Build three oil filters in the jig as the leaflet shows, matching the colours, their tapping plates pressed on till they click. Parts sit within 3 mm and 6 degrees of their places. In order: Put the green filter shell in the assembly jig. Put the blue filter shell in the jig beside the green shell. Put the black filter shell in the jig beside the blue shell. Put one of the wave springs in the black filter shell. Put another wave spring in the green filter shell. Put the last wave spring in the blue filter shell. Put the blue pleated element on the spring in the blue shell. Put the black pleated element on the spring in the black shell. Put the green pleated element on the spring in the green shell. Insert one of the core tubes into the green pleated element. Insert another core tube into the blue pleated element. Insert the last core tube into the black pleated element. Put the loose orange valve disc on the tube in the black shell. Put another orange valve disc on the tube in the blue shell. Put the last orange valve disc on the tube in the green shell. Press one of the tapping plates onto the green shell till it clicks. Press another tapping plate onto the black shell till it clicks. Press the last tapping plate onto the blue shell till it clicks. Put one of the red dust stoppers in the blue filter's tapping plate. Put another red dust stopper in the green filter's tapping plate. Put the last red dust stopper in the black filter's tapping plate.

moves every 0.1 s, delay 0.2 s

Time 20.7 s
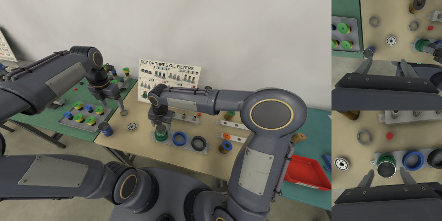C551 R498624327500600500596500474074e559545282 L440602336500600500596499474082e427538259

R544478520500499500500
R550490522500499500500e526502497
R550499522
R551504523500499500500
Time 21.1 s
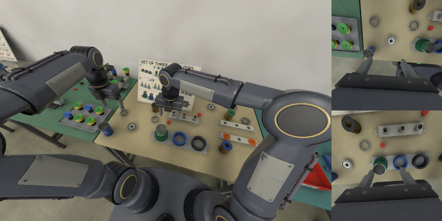C551 R515613335500600500597500475077e568544278 L440602336500600500596499474082e427538259

R551506523500498499500
R552506524 L497503498
R550505523500498500500 L490509497
R551505523500498500503 L481517496
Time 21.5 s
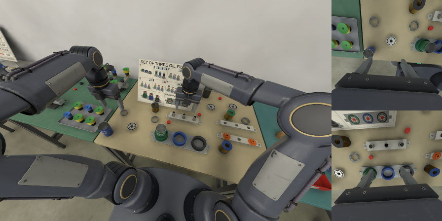C551 R536615345500600500597500477077e576547279 L439602336500600500596500474082e427538258

R551505523 L473525494
R550506523501499500504 L468529493
R552506523501499500500 L466531493
R550505523 L467530493
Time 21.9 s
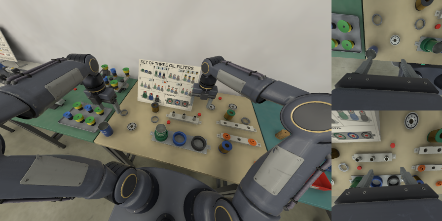C551 R555617354500600500598500479081e583551281 L431610334501600500596499473082e427538257

R549505523500499499500 L468531493
R551505524500498499500 L473530494
R552505523 L483526496
R547505521501499500500 L491516498501500501500
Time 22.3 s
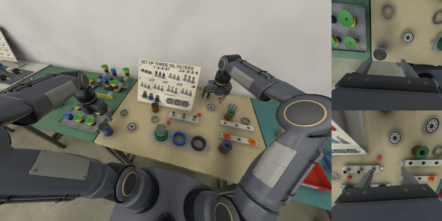C551 R576620364500600500598500481081e588558287 L417624332501600499596499474082e429537261

R538504517 L496507498
R523502510
R510501503
R502500500
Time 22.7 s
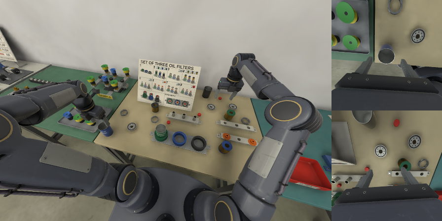C551 R595622372500600500598500483081e590566294 L413630331500600500596500473082e429537262

R500499499
hold
hold
hold
R499499499
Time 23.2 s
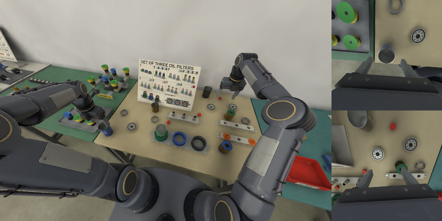C551 R595622373500600500598500483081e590566294 L413630331500600500596500473082e429537262

hold
R499499499
hold
hold
L500508499
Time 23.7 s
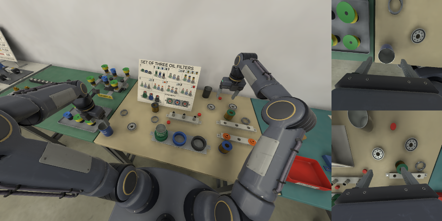C551 R595622373500600500598500483081e590566294 L413630331500600500596500473082e429537262

L500518499
L500526499
L500527499
L500523499
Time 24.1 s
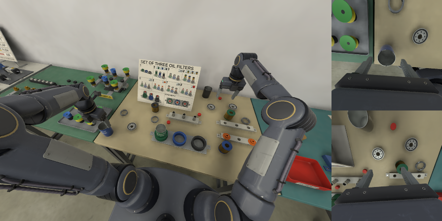C551 R595622373500600500598500483081e590566294 L413638332500600500596500473082e430537266

L500515499
L500508498
hold
hold
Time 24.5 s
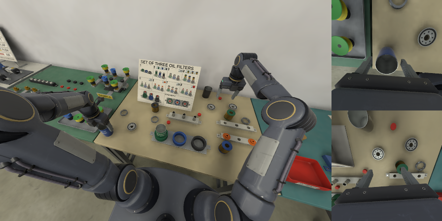C551 R595622373500600500598500483081e590566294 L413644331500600500596500473082e431537272

L500499500500500500467
hold
hold
hold
hold
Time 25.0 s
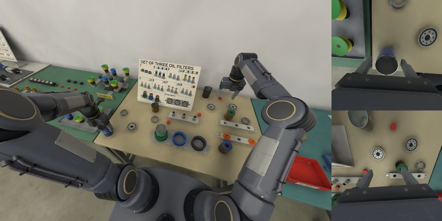C551 R595622373500600500598500483081e590566294 L413644332500600500596500473082e431537272

hold
hold
hold
L501497498
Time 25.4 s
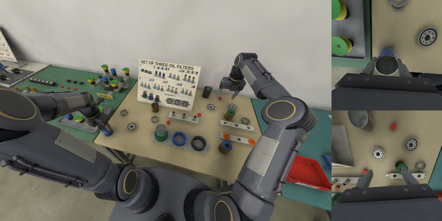C551 R595622373500600500598500483081e590566294 L413644332500600500596500473057e431537272

L503486498
L507474498
L519466497
L533464496
L544471494
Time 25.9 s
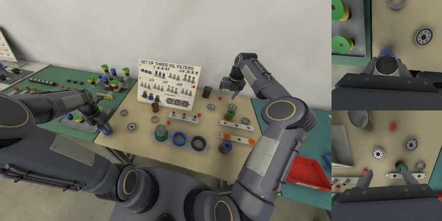C551 R595622373500600500598500483081e590566294 L417635331500600500596500474057e430537264

L551478493
L553486493
R500500499 L555489493
L555490493
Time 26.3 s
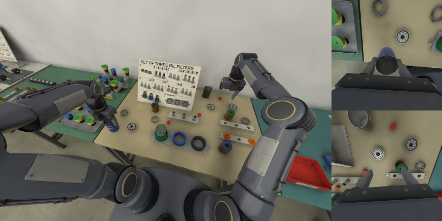C551 R595622373500600500598500483081e590566294 L434625329499600500596501474057e427538256

L555490493
L556490492
L556490492
L555491493
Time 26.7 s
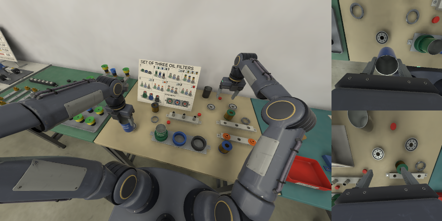C551 R595622373500600500598500483081e590566294 L460621326499600500596501474057e426538259

L556490493
L557490493
L556490493
L555491493
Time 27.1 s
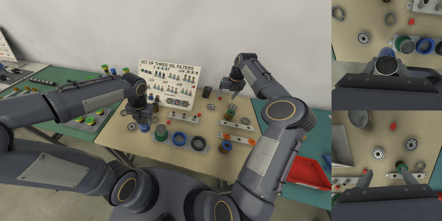C551 R595622373500600500598500483081e590566294 L483617323499600500596501474057e430537269

L556492492
L555498493
L553506493
L544522494
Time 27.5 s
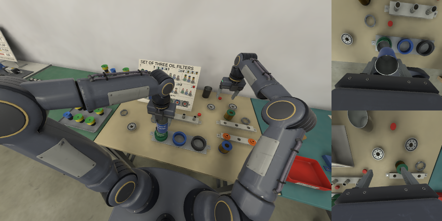C551 R595622373500600500598500483081e590566294 L504614320499600500596501474057e441536282

L534536495e534503522
L519539497
L507531499
L501519500
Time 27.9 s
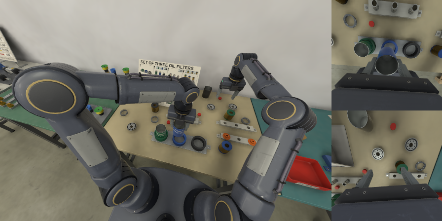C551 R595622373500600500598500483081e589566294 L521626318499600500596501473057e454537291

hold
hold
hold
hold
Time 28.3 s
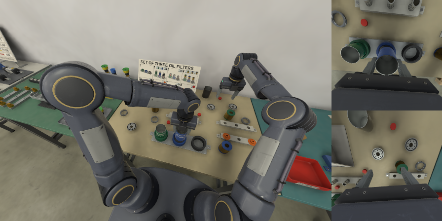C551 R595622373500600500598500483081e590566294 L522631318500600500596500474057e456538293

hold
L498500499
hold
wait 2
L499504500
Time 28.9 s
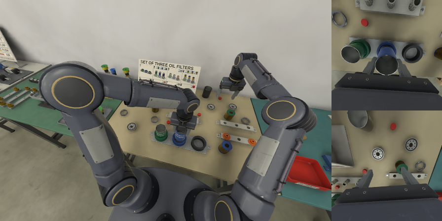C551 R595622373500600500598500483081e590566294 L522632318500600500596500473057e456538293

L499509500
L499513500
L499514500
L499514499
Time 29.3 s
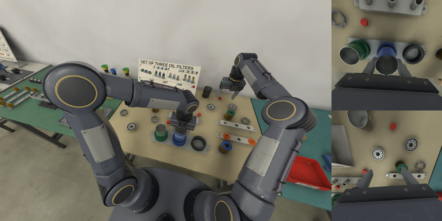C551 R595622373500600500598500483081e590566294 L522635318500600500596500473057e457538294

L499513499
L500511499
L499508499
L499504499
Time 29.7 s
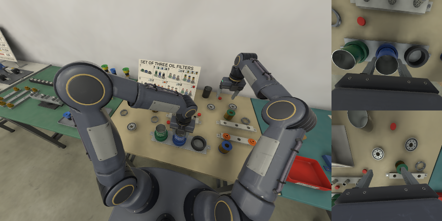C551 R595622373500600500598500483081e590566294 L521641318500600500596500473057e460539296

hold
hold
L500500499500500500517
hold
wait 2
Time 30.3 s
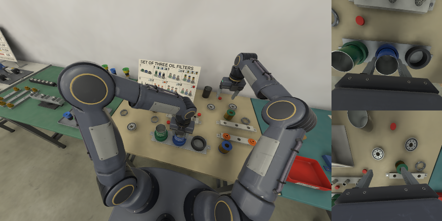C551 R595622373500600500598500483081e590566294 L521642318500600500596500474057e460539296

hold
hold
R498500505502499499500 L499493499
R495501515506499499500e500506505 L499483499
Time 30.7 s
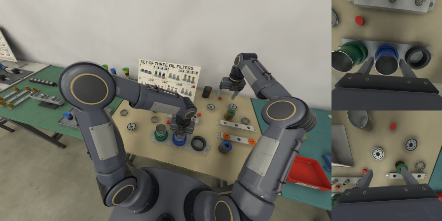C551 R595622373500600500598500483081e590566294 L521642318500600500596500473074e460539296

R491502528510500498500 L499470500
R489504539513501498500 L498459500
R487504547515500498500 L494453502500500500466
R485504550516500497500 L489452505
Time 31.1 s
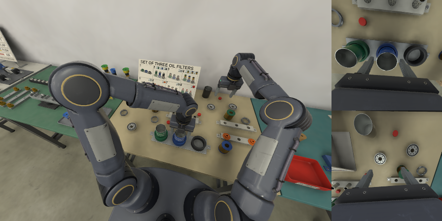C551 R592624384502599513599500483081e588569298 L521631318500600500596500473074e455538292

R486505549516500497500 L479464510500500500460
R485506549516500497500 L468482517500500500460
R488509543515500498500 L460499521500500500460
R491510532513500498500 L458511522500500500460
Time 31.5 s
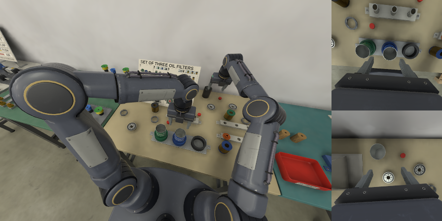C551 R586626405506594534599500483081e580578307 L513616323501600501596500473059e446536286

R496508518510500498500 L463515519500500501463
R497504507 L471513515
L481508508
R500499499 L491503503
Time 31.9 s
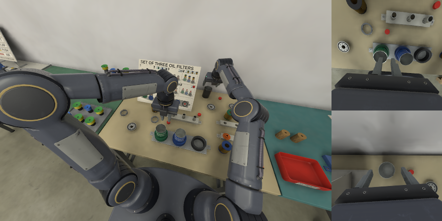C551 R584630414508588546599500483081e579581308 L498621331500600500596500473005e441537284

L498500500500500500500
hold
hold
R500509498
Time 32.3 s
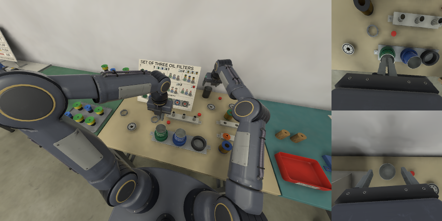C551 R584630414508588546599500483081e579581308 L496622332500600500596500473005e440537284

R500519497
R500526497
R500526498
R500523499
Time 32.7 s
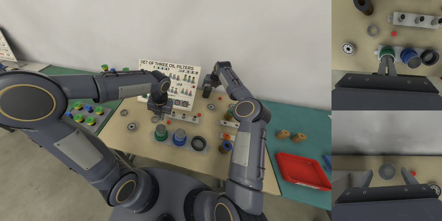C551 R584637414508588546599500483081e580581308 L496622332500600500596500473005e440537284

R500517499
R500508499
hold
hold
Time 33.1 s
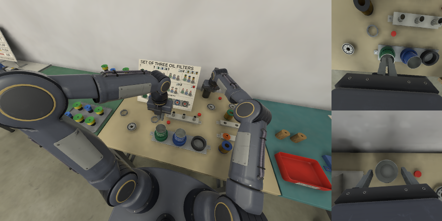C551 R584644414508588546599500483081e581583308 L496622332500600500596500473005e440537283

R500499498500500500468
hold
R500499499
hold
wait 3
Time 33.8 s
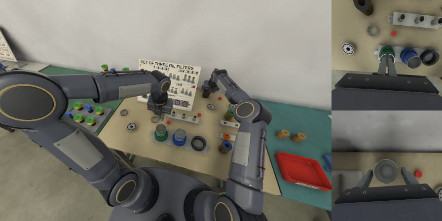C551 R584644414508588546599500483069e581583308 L496622332500600500596500473005e440537284

hold
R500497498
R499488495
R497478490501500500490
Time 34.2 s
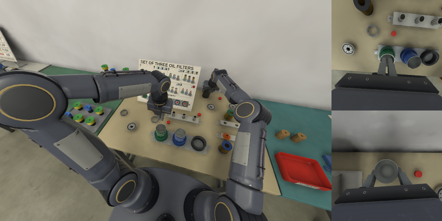C551 R584644414508588546599500483057e581583308 L496622332500600500596500473005e440537284

R491473476
R487477461e512459469
R484483451e512457463
R483490448
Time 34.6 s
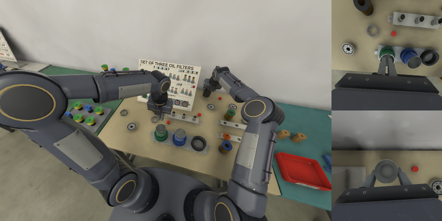C551 R581635404508588547599500483057e584570300 L496622332500600500596500473005e440537283

R482495448
R482497448
R482498448
R483497448
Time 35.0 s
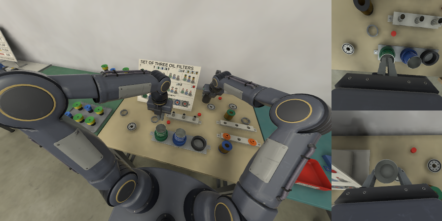C551 R572632380508588547599500483057e586554283 L496622332500600500596500473005e440537284

R483497449
R483497449
R482498448499500500500
R483498449
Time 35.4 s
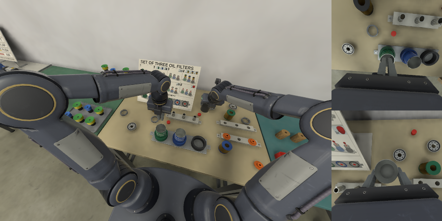C551 R565631359508588547599500483057e584544268 L496622333500600500596500473005e440537284

R482497449
R482497449
R482497448
R483498449
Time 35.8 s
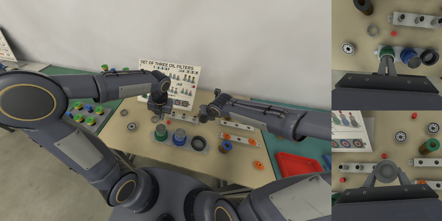C551 R557630338508588547599500483057e582538252 L496622333500600500596500473005e440537284

R483499448
R483500450
R485503459
R489505470
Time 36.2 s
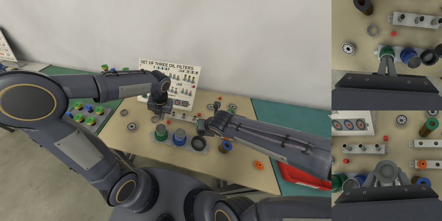C551 R551630317508588547599500483057e582536236 L496622333500600500596500473005e440537284

R494504484
hold
hold
hold
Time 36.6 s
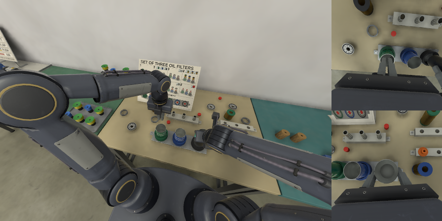C551 R548632311508588547599500483057e583536232 L496622333500600500596500473005e440537284

hold
R499503500
R499508501
R499512500
R500514499
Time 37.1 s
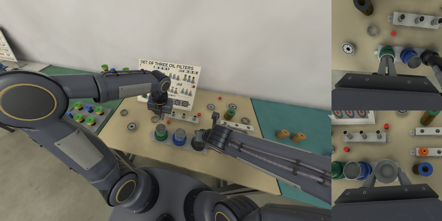C551 R548633312508588546599500483057e582536234 L496622333500600500596500473005e440537284

R500514499
R500513499
R499511499
R499508499
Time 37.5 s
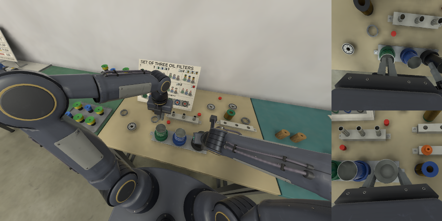C551 R548639312508588546599500483057e581536240 L496622333500600500596500473005e440537284

hold
hold
hold
R500499499500500500517
